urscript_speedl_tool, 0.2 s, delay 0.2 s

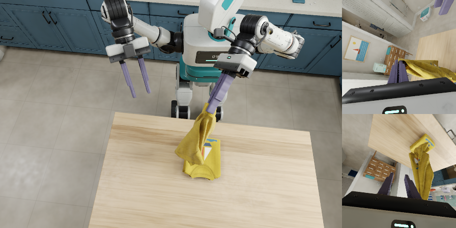R -102 647 365, 23 72 -65, 94 3 35, 40. L 115 580 269, -45 46 -76, -30 73 62, 2. Base. Camera 1155, 0 92 40, 100 0 0

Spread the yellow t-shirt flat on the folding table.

speedl(in_tool([0.000, 0.000, 0.000, 0.00, 0.00, 0.00]), a=5) # right
rq_move(175) # right
speedl(in_tool([-0.038, -0.013, -0.010, 0.05, -0.09, -0.30]), a=5) # left
rq_move(255) # left
set_base([0.000, 0.000, 0.00])
